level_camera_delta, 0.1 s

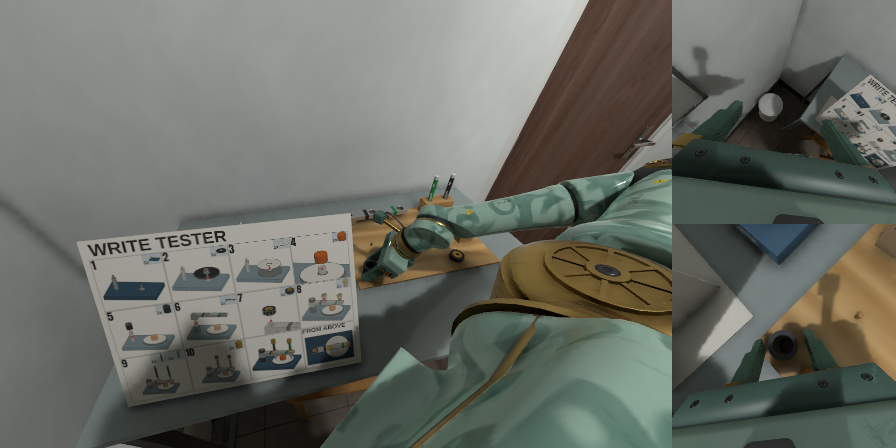R 89 467 370, -50 84 19, 36 0 93, 55. L -465 95 -158, -39 73 56, 78 -5 62, 110. Base. Head -43 41. Camera 504, 0 65 76, 100 0 0

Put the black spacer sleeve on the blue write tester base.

R500500500500500500471 L500500500 B500500500
